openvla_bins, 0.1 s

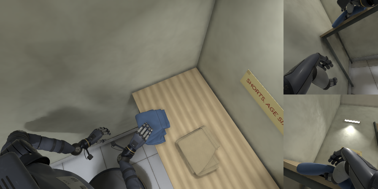R 19 190 1117, 56 -58 60, 26 -56 -79, 34, tips 15 21 124, 21 70 126, 4 69 125, -12 70 122, -28 90 109. L -238 289 1291, 48 21 85, -52 85 8, 36, tips 15 -21 124, 21 -72 126, 4 -72 125, -13 -73 122, -28 -75 109. Base. Camera 1916, -9 -46 -89

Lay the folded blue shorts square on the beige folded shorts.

128 129 129 128 128 128 70 128 130 128 128 127 128 128 127 128 128 126 128 128 128 128 128 128 128 128 128 128 95 128 128 128 128 128 128 128 128 128 128 128 128 128 128 128 128 128 128
